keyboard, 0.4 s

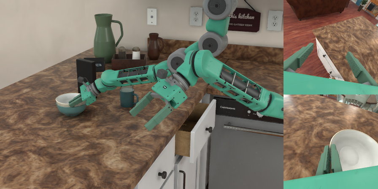R -362 725 1848, -85 53 -1, -21 -32 93, 6. L -3 480 1111, -73 60 -32, -41 0 91, 104. Base. Camera 798, 0 34 94, 100 1 0

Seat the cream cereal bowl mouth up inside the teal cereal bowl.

R> a1 z15
